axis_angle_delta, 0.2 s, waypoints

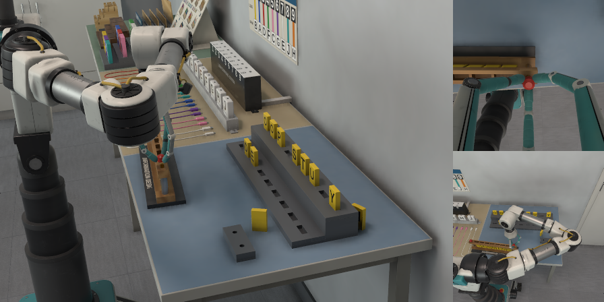R 313 -200 136, 0 0 -100, -56 -83 0, 15, tips 0 -13 199, 12 7 200, -12 7 200. Base. Camera 140 -1666 813, 21 89 -42, 97 -25 -6

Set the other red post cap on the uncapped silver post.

position: 0.1 0.1 -0.6; rotation: -0.03 0.62 -0.79 0.7; gripper: 0.0; thumb: 0.0 0.6 -0.2; index: -0.9 -0.4 -0.3; middle: 1.0 -0.7 -0.4
base: -0.1 0.0 0.0
